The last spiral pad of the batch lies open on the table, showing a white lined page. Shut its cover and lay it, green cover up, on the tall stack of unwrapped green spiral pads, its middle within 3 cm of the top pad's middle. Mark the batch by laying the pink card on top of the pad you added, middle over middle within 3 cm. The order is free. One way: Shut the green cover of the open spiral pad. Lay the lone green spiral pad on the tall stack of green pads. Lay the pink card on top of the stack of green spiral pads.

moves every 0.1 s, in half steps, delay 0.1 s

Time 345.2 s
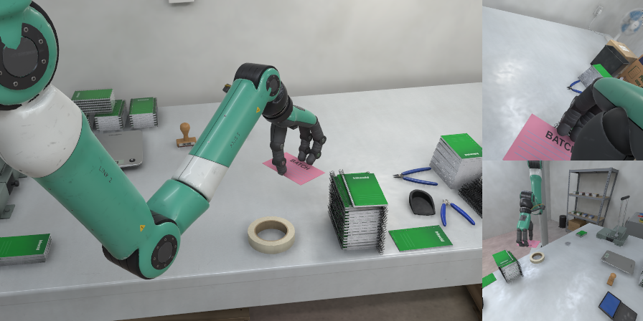C531 R528665521500600500579500561052t521521653i529591654m506594654

R564496491499536498500
R568498490500538500500
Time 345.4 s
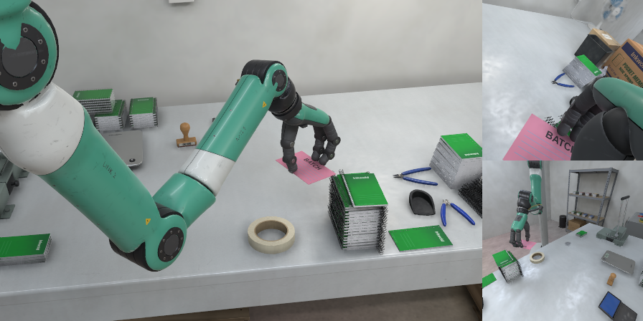C531 R535665520500600500587500550052t521521653i529591655m506594654

R570498491500538500500
R572500490499536498500
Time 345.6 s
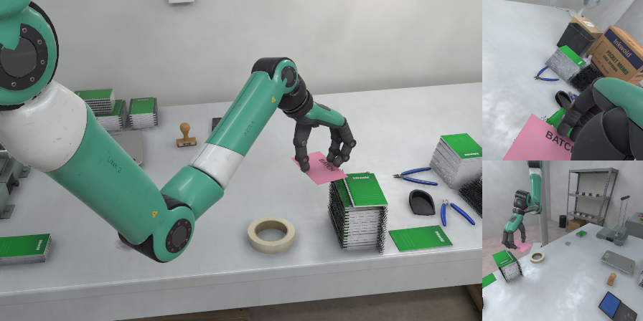C531 R542664519499600500593501536052t521521653i529591655m506594654

R578502489499536498500
R582506488499534498500
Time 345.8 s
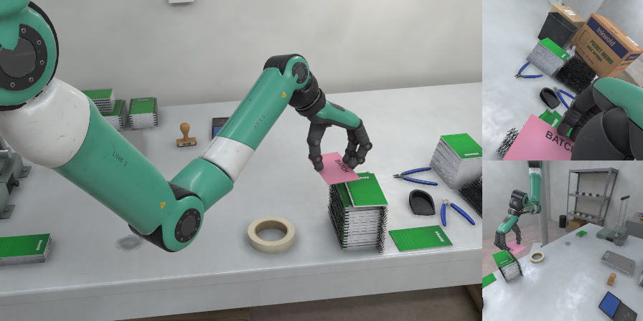C531 R551664517499600500597501523051t521521653i529591655m506594654

R578512489499530498500
R558528492499518498500
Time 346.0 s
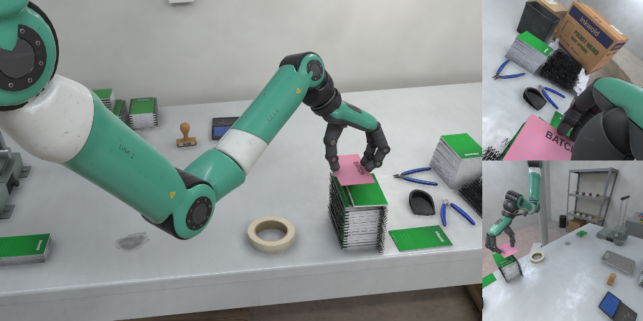C531 R558665516499600500599501513051t521521653i529591655m506594654

R535542495
R514542498
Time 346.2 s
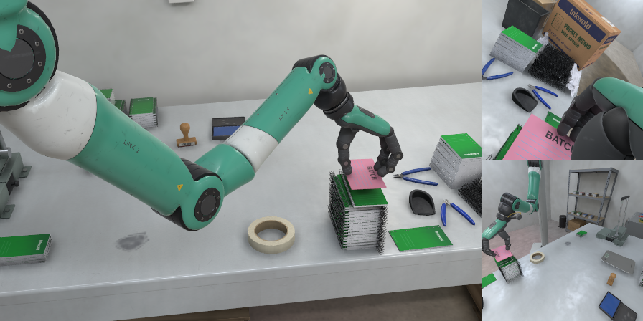C531 R566669515499600499600501504051t521521653i529591655m506594654

R502530499502500499500
R498516501
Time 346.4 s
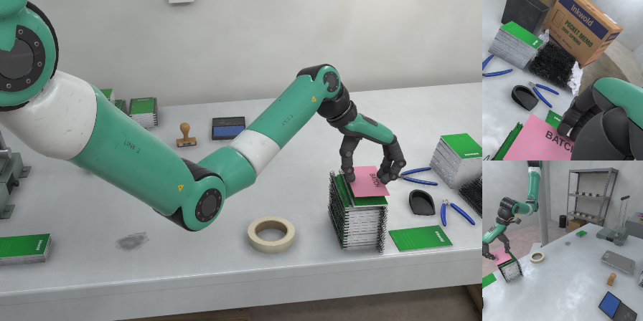C531 R567673515500600499600500505051t521521653i530591655m506594654

hold
hold
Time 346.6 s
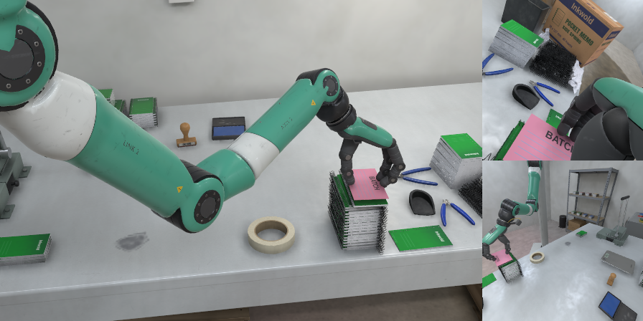C531 R567674515500600500600500504051t521521653i529591655m506594654

hold
Rt500505500i500498500m500499500
Rt500497500i500507500m500507500
Rt500487500i500516500m500512501
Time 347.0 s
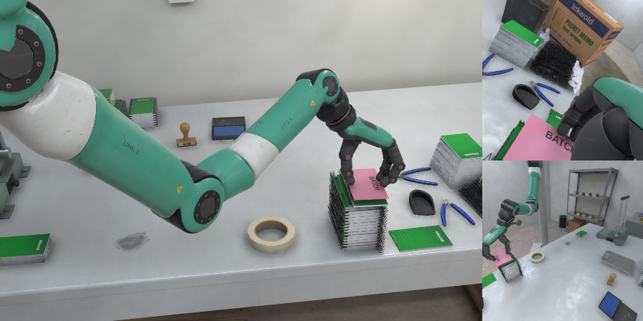C531 R567674515500600500600500504051t521521653i530591655m506594654

Rt500483500i500519500m500512501
Rm500511500
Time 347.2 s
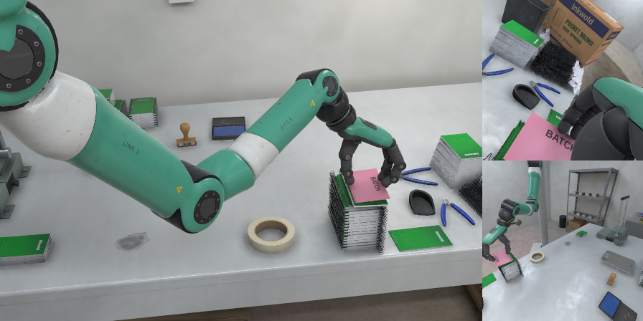C531 R567674515500600500600500504062t521517653i530599655m506600655

hold
hold
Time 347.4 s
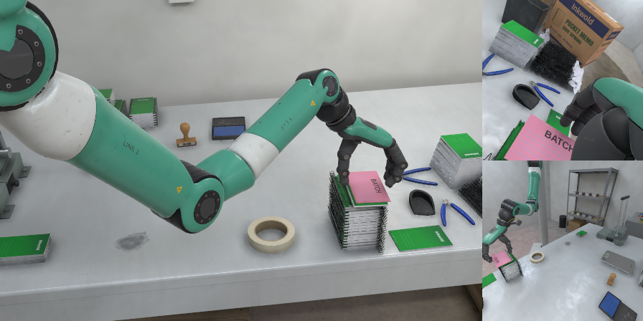C531 R567674515500600500600500504082t521506653i530610655m506608655

hold
hold
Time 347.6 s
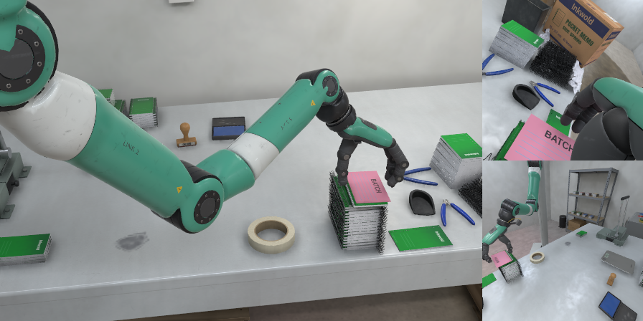C531 R567674515500600500600500504087t521504653i530612655m506611655

hold
R499490498
R499470498
R497448497
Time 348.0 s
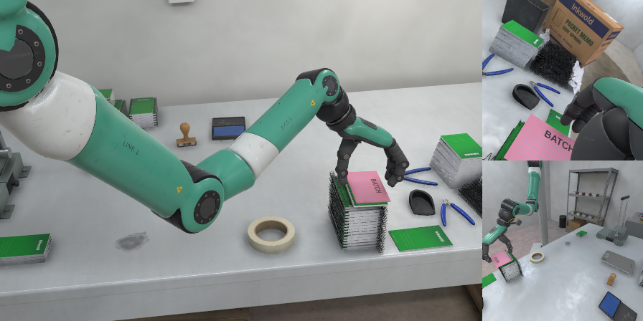C531 R567674515500600500600500504087t521504653i530612655m506611655

R492426492
R482420484
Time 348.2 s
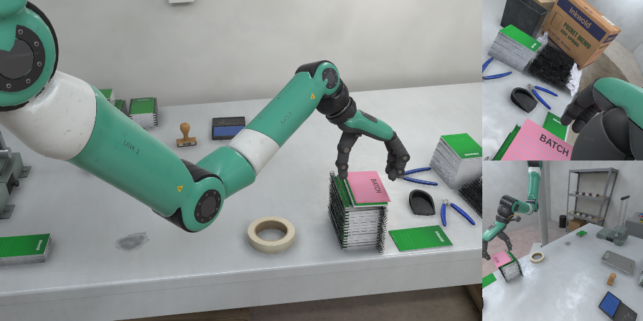C531 R566668515500600500600500504087t521504653i530612655m506611655

R475424478
R473434475
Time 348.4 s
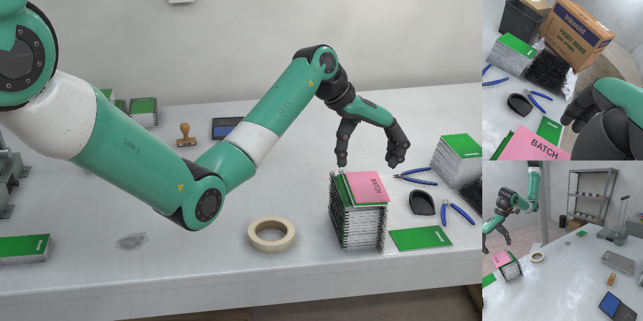C531 R565659513500600501600500504087t521504653i530612655m506611655

R476446476
R482466484
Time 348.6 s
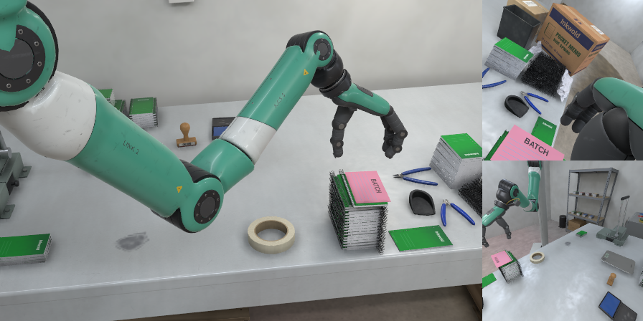C531 R562651510500600501600500505087t521504653i530612655m506611655

R491484495
hold
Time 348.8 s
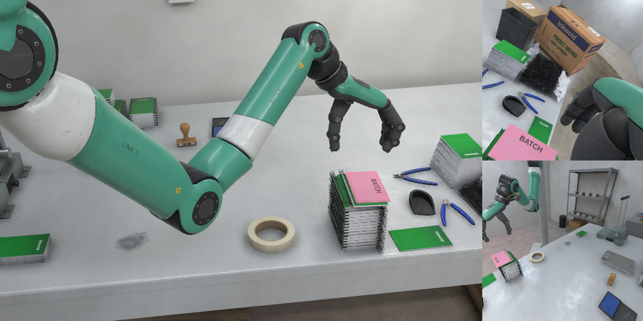C531 R559647508500600501600500505087t521504653i530612655m506611655

R500500500
hold
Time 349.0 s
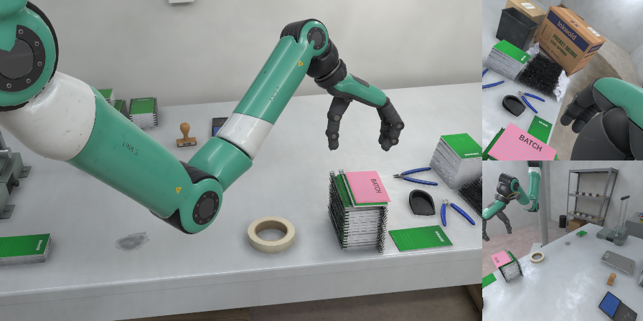C531 R559647508500600500600500505087t521504653i530612655m506611655

hold
hold
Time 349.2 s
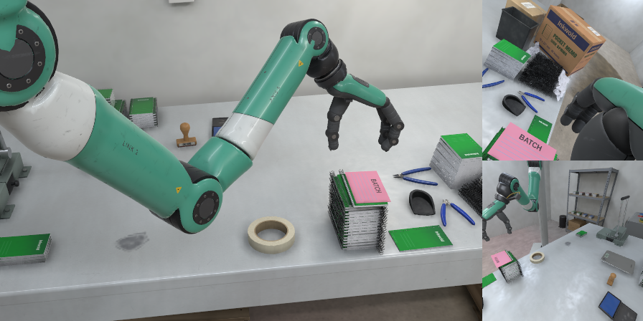C531 R559647508500600500600500505087t521504653i530612655m506611655

hold
hold
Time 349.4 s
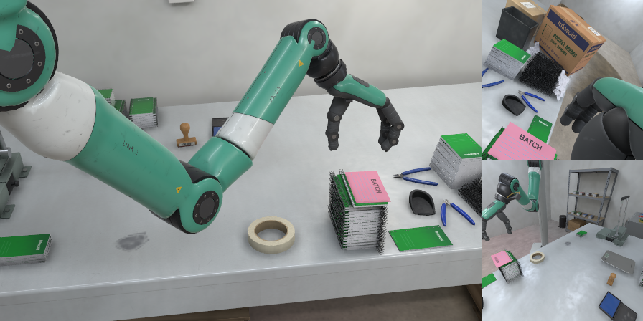C531 R559647508500600500600500505087t521504653i530612655m506611655

hold
hold
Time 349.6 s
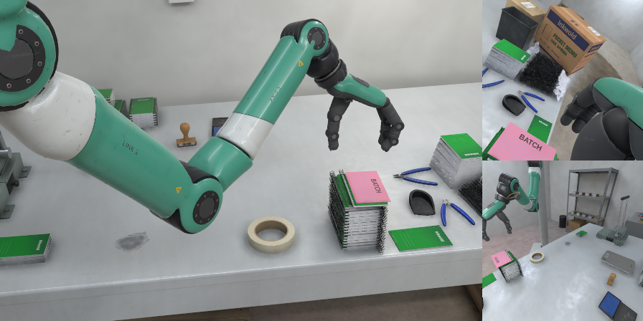C531 R559647508500600500600500504087t521504653i530612655m506611655

hold
hold
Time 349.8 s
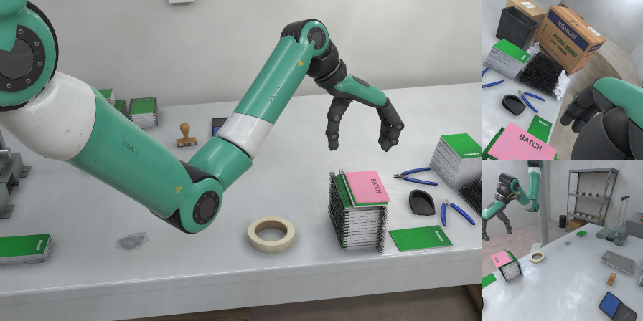C531 R559647508500600500600500504087t521504653i530612655m506611655

done
